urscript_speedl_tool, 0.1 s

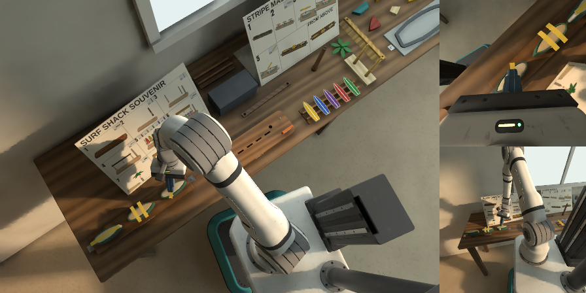R -177 1116 195, -4 85 -52, -100 0 8, 0. Base. Camera 1184, -1 96 30, 100 1 0

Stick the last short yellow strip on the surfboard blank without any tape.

speedl(in_tool([-0.003, 0.000, 0.020, 0.00, 0.00, 0.00]), a=5)
rq_move(255)
set_base([0.000, 0.000, 0.00])
